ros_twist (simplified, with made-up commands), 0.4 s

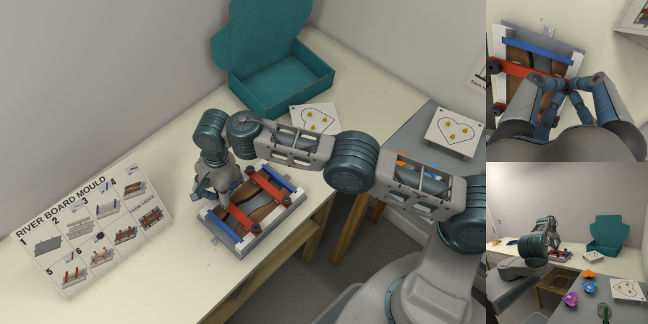R 580 125 68, 0 0 -100, 93 -38 0, 18, tips 0 -18 157, 19 0 156, 0 19 157, -18 0 156. Base. Camera 111 435 1049, 43 -35 -83, -65 -76 -1

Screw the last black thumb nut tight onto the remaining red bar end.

twist: {linear: {x: 0.000, y: 0.000, z: 0.000}, angular: {x: -0.01, y: 0.01, z: -2.00}}
gripper: {position: 0.003}
thumb: {thumb_x: 0.000, thumb_y: 0.000, thumb_z: 0.000}
index: {index_x: 0.000, index_y: 0.000, index_z: 0.000}
middle: {middle_x: 0.000, middle_y: 0.000, middle_z: 0.000}
ring: {ring_x: 0.000, ring_y: 0.000, ring_z: 0.000}
cmd_vel: {linear: {x: 0.000, y: 0.000}, angular: {z: 0.000}}
